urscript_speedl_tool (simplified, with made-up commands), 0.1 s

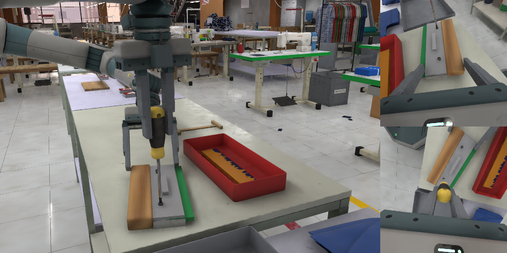R -66 201 599, 0 100 0, 88 0 48, 31. L -104 352 780, 11 64 -76, -99 0 -14, 111. Base. Camera 389, -1 31 95, 100 2 0

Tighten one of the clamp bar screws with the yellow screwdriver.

right: speedl(in_tool([0.000, 0.000, 0.000, 0.00, 0.00, 0.00]), a=5)
right: rq_move(255)
left: speedl(in_tool([0.000, 0.000, 0.000, 0.00, 0.00, 0.00]), a=5)
left: rq_move(42)
set_base([0.000, 0.000, 0.00])
